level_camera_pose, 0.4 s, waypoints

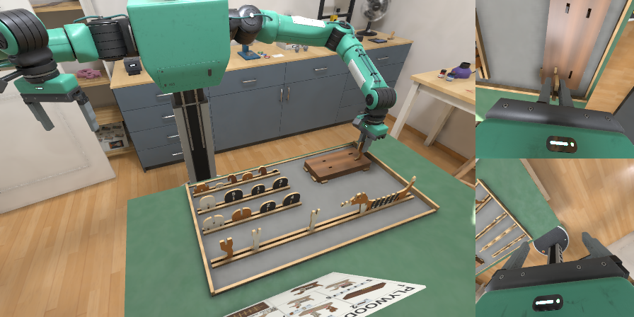R -425 296 503, 0 100 1, -100 0 7, 110. L 478 581 749, 1 100 0, -33 0 95, 16. Base. Camera 687, -2 64 77, 100 3 0
R394574376500600501400500507110 L619645437501600500467500595016 B500500500

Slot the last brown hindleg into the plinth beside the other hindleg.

R393574376500600500400500506110 L617630435501600500468500595016
